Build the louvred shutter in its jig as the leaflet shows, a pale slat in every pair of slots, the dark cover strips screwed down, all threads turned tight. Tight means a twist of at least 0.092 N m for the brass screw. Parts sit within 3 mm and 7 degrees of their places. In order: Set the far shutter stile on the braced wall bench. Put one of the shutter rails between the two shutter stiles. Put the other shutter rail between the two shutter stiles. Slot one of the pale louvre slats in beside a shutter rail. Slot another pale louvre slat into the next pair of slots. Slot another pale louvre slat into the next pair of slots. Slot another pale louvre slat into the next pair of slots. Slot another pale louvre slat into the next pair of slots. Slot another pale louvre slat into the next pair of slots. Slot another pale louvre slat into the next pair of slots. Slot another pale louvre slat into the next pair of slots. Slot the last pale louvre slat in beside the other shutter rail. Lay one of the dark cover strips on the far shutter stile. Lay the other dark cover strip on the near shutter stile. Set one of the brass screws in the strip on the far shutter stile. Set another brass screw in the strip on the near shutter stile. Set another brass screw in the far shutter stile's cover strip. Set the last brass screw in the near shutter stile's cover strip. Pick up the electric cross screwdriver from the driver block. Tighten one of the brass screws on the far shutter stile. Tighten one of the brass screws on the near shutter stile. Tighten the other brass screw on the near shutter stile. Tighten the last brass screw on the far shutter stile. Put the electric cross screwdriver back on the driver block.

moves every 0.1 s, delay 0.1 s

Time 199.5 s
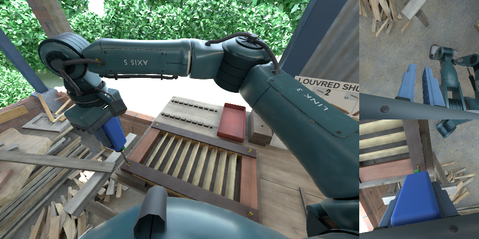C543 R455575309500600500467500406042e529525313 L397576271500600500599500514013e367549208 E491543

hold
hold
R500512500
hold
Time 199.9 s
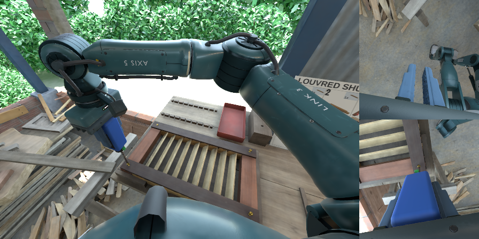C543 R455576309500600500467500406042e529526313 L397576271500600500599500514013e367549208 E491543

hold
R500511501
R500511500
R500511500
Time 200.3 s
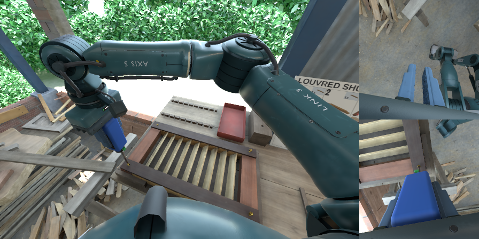C543 R455576309500600500467500406042e529526313 L397576271500600500599500514013e367549208 E491543

R500512500
hold
hold
R500511500
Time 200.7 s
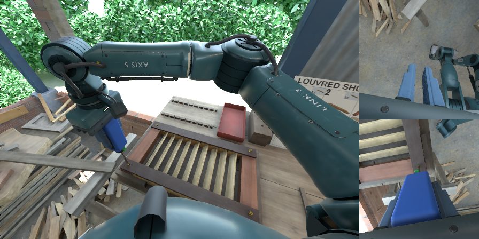C543 R455577309500600501467500406042e529526313 L397576271500600500599500514013e367549208 E491543

R500512500
hold
hold
R500511501
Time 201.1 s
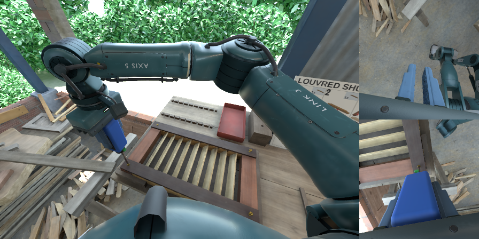C543 R455577309500600501467500406042e529526313 L397576271500600500599500514013e367549208 E491543

R500512501
hold
R500511500
R500511500
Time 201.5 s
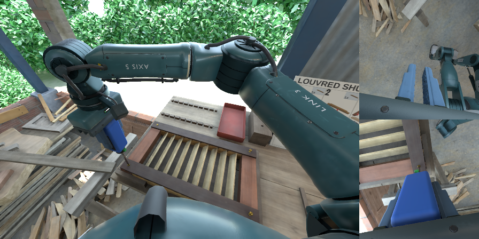C543 R455578309500600500467500406042e529527313 L397576271500600500599500514013e367549208 E491543

R500512500
hold
R500512500
hold
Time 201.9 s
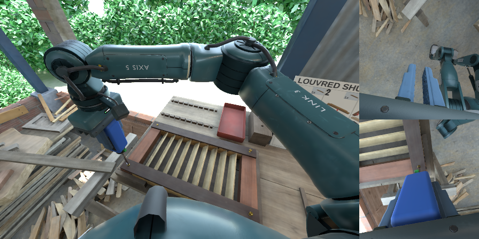C543 R455578309500600500469500405042e529527313 L397576271500600500599500514013e367549208 E491543

hold
R500511500500499499500
R500509500500497499500
R500506501499497499500
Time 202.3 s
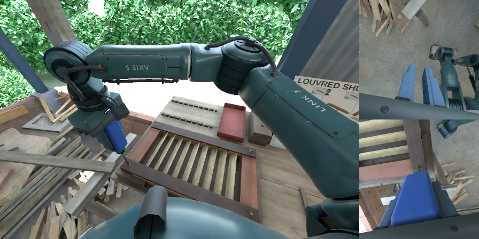C543 R455578309500600501470500405042e529527313 L397576271500600500599500514013e367549208 E491543

R500503501
R500498500
R501492499500500500500
R501485499
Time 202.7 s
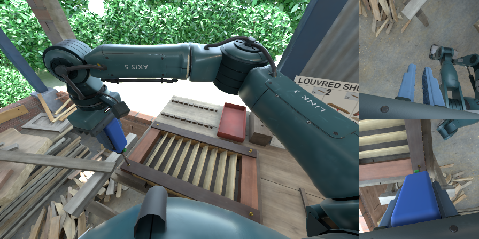C543 R455578309500600500472500404042e529527313 L397576271501600500599500514013e367549208 E491543

R501481500
R500487501
hold
hold
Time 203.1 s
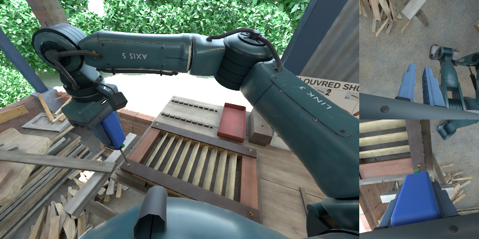C543 R455572309500600500472500404042e529524312 L397576271500600500599500514013e367549208 E491543

hold
B499498498
B497493492
B494486483
B491479474
